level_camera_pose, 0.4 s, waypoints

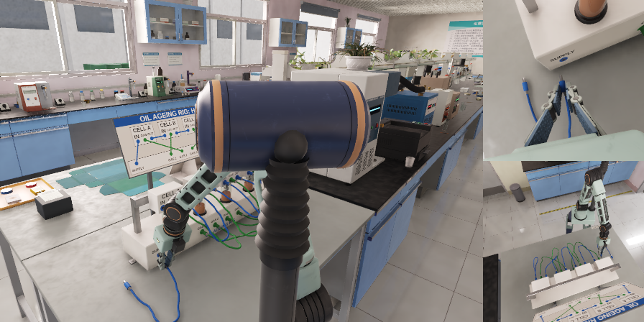R -240 662 826, -27 91 30, 76 1 65, 12. Base. Camera 727, 1 34 94, 100 -2 0
R440665456473591530576501565012 B500500500

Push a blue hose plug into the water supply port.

R441666465469591527568501573000
